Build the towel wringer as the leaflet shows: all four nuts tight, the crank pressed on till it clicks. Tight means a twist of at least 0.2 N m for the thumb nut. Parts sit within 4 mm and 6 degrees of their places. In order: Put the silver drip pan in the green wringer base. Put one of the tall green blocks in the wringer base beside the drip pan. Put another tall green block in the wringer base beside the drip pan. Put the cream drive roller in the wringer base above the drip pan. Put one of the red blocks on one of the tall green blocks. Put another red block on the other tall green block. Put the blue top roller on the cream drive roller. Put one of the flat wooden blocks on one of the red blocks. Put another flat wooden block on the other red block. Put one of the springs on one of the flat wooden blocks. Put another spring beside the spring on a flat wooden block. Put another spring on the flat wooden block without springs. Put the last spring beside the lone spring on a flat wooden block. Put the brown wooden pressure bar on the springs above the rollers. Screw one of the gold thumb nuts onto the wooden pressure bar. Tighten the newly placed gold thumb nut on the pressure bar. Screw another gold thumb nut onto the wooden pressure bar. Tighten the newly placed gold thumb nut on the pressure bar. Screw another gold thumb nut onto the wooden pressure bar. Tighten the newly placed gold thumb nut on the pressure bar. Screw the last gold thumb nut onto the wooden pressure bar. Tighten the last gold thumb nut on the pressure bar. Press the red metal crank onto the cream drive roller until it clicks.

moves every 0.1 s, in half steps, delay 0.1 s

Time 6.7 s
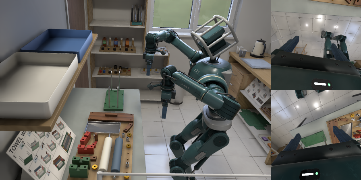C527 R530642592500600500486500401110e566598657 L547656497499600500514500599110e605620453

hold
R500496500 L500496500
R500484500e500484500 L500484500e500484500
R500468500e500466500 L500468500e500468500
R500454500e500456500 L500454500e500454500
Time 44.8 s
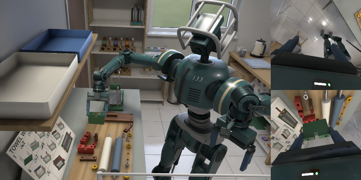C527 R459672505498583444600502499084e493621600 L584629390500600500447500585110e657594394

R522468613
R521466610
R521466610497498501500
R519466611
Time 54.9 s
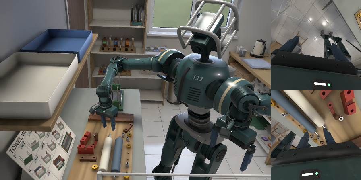C527 R476688494512599495412512546049e479625571 L584628390500600499447500585110e657593394

R491528411502442516500e494508399
R495522428501454513500
R496514459500474509500
hold
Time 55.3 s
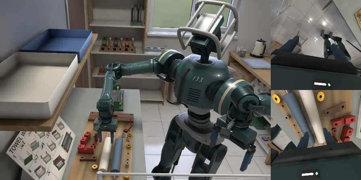C527 R475694475502600500400502505049e478626549 L584628390500600499447500585110e657593394

R498500499500498500500
hold
R500500500
hold
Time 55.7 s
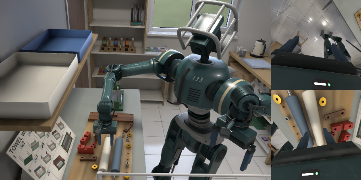C527 R474695473500600501400500501049e478626547 L584628390500600499447500585110e657594394

hold
hold
R502502501
hold
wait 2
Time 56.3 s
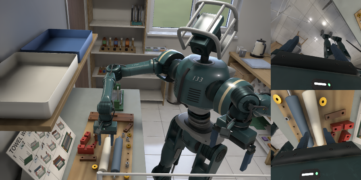C527 R474695473500600501400500501049e478627547 L584628390500600499447500585110e657594394

R499534502
R499566502
R499574502
R498560499
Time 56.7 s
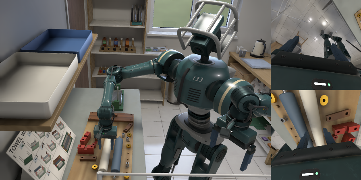C527 R475704474501600501400501501049e479630546 L584629390500600499447500585110e657594394

R500550500
R500538500
R500522500
hold
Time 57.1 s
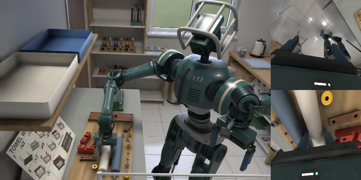C527 R474713474501600501400501501049e480635545 L584628390500600499447500585110e657594394

hold
R500500500500502500460
R500500500500502500460
R500500500500500500460
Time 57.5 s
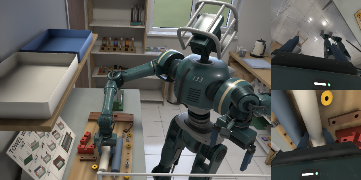C527 R474714474500600501400500502044e480636544 L584628390500600499447500585110e657594394

R502500501500500500490
R500500500500500500490
R500500500500500500490
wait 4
R500452500
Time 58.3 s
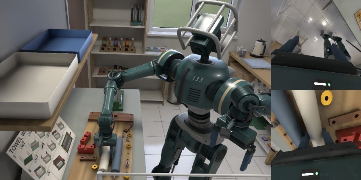C527 R474714474500600501400500502043e480636544 L584628390500600499447500585110e657594394

R500408504
R499386522
R501396551500498500500
R498412574
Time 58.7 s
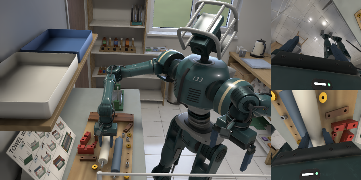C527 R475697477500600501400500501043e478629549 L584629390500600500447500585110e657594394

R497428591503498499500
R499442600
R498450602503500499500
R499452605503500499500
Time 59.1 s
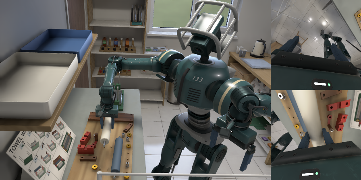C527 R474683496500600502400500500043e478621567 L584629390500600500447500585110e657594394

R498456608
R498458608503498499500
R498460608
R500460609503498499500
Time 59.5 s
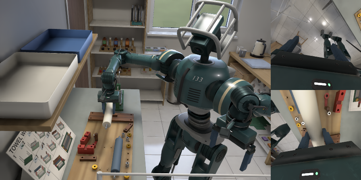C527 R474674519501600503400501499043e485617588 L584628390500600500447500585110e657594394

R500462609
R498462608502500501500
R497464610504500502500
R499468611
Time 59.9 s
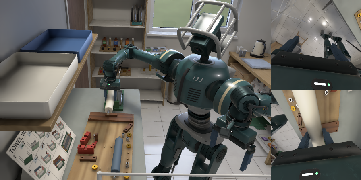C527 R473667542501600504400501499043e498614607 L584628390500600500447500585110e657594394

R499472611
R496474612500498500500
R496478612e585504546 Le498500499
R499480611498500499500e581508538
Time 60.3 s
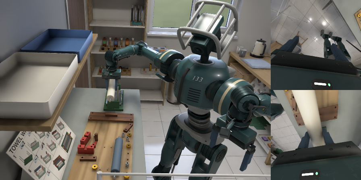C527 R473662565501600505400501497043e516613621 L584628390500600499447500585110e657594394

R499484611e578508532
R499486611498500499500e572506525
R498488613e564504519
R498490613497500501500e557502514
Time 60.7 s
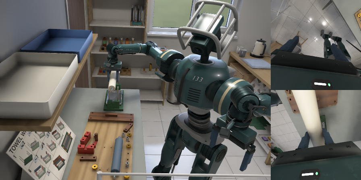C527 R472659589501600503400501497043e532614628 L584629390500600499447500585110e657594394

R498496613e551504509
R500506609499500502500e539504506
R498520604500498500500e529500504
R498550582500500500500e519502502
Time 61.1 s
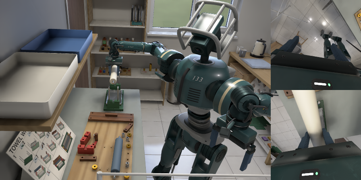C527 R472660613501600501400501497043e543615630 L584628390500600499447500585110e657594394

R497576556500500500500e511506500
R499594528500500500500e504510500
R499596508e498508499
R501586498e492508499
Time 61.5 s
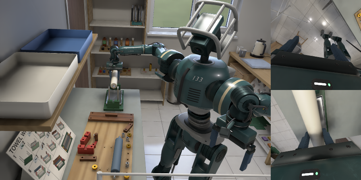C527 R472677624501600500400501496043e546616631 L584628390500600499447500585110e657594394

R500566496
R500536496
R499510497
hold
